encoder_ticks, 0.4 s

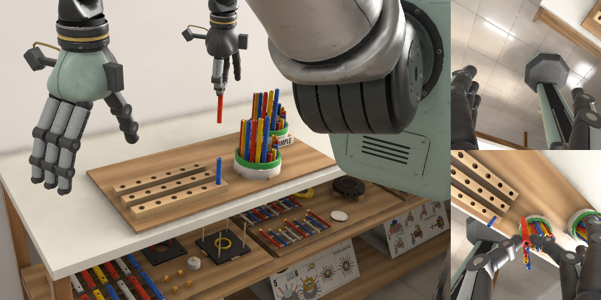R joints 124 38 -125 112 -72 17 -129, 504 -236 239, 2 -6 -100, 30 -95 7, 7, tips 0 -13 145, 23 83 143, 0 12 146, -23 81 144. L joints -15 136 27 134 -59 33 -110, 389 291 323, 0 0 -100, 0 -100 0, 126, tips 0 76 145, 23 -74 147, 0 -74 147, -23 -74 147. Torso joints 768. Base. Camera -40 701 633, 43 -78 -46, -86 -51 5
3459,2484,631,3321,1226,2242,580,7,0,-13,145,23,83,143,0,12,146,-23,81,144,1878,3594,2350,3569,1376,2428,800,126,0,76,145,23,-74,147,0,-74,147,-23,-74,147,768,0,0,2048

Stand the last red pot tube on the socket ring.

3550,2643,592,3412,1158,2236,504,0,0,-6,142,23,80,144,0,0,141,-23,81,144,1875,3594,2349,3568,1378,2425,801,126,0,76,145,23,-74,147,0,-74,147,-23,-74,147,769,0,0,2048
